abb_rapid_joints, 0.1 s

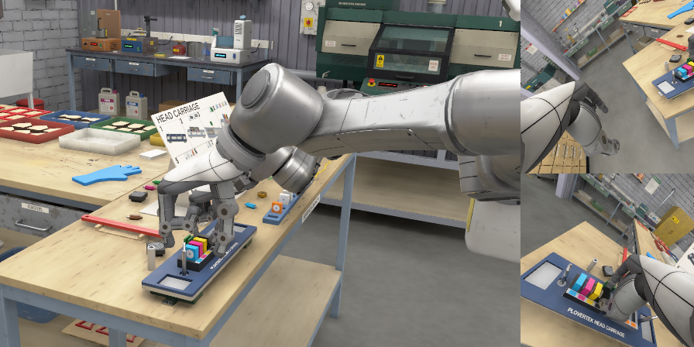R joints 86 8 -84 91 45 -85 102, 604 213 76, 3 1 -100, 100 6 3, 6, tips 17 39 132, 16 74 134, 7 49 68, -11 47 60. L joints 73 128 -80 141 73 -49 58, 431 510 230, 0 0 -100, -97 -24 0, 37, tips 13 -14 134, 16 -88 136, 7 -47 80, -11 -43 71. Torso joints 689. Base. Camera 54 1060 551, 43 -85 -31, -88 -47 5
T_ROB_R: MoveAbsJ [85.8,8.2,-83.8,90.8,44.5,-85.4,101.5], vmax, fine, tool0;
T_ROB_R: g_MoveTo 6.2;
T_ROB_R: Set_thumb [16.8,38.7,131.7];
T_ROB_R: Set_index [16.0,73.6,134.1];
T_ROB_R: Set_middle [7.4,48.6,67.5];
T_ROB_R: Set_ring [-11.0,46.8,60.3];
T_ROB_L: MoveAbsJ [73.4,127.6,-79.5,141.1,72.7,-49.2,57.9], vmax, fine, tool0;
T_ROB_L: g_MoveTo 37.4;
T_ROB_L: Set_thumb [12.6,-13.7,133.6];
T_ROB_L: Set_index [16.4,-87.8,135.5];
T_ROB_L: Set_middle [6.9,-46.8,79.9];
T_ROB_L: Set_ring [-10.7,-43.4,71.3];
Set_torso [689.2];
Set_base [0.0,0.0,0.0];

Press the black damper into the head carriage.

T_ROB_R: MoveAbsJ [86.1,8.3,-83.1,90.5,45.8,-86.0,100.8], vmax, fine, tool0;
T_ROB_R: g_MoveTo 0.0;
T_ROB_R: Set_thumb [16.8,37.7,131.7];
T_ROB_R: Set_index [16.0,74.6,134.1];
T_ROB_R: Set_middle [7.3,48.1,68.0];
T_ROB_R: Set_ring [-11.0,46.9,60.3];
T_ROB_L: MoveAbsJ [73.5,127.6,-79.3,141.0,73.1,-49.4,57.7], vmax, fine, tool0;
T_ROB_L: g_MoveTo 37.3;
T_ROB_L: Set_thumb [12.8,-13.3,133.7];
T_ROB_L: Set_index [16.2,-88.1,135.5];
T_ROB_L: Set_middle [6.9,-46.8,80.0];
T_ROB_L: Set_ring [-10.7,-43.4,71.4];
Set_torso [688.1];
Set_base [-0.1,0.0,0.0];
